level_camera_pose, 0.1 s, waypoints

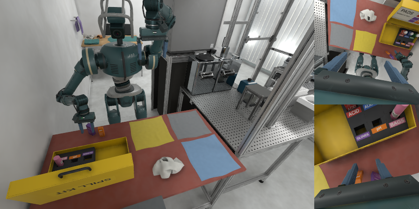R -414 708 641, 3 97 -23, -99 0 -17, 53. L -13 237 701, 0 100 0, -95 0 -31, 110. Base. Camera 843, 2 60 80, 100 -4 0
R397677410503597477401500483053 L497559425500600500405500469110 B500500500

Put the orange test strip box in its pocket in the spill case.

R403679420505597477402500480055
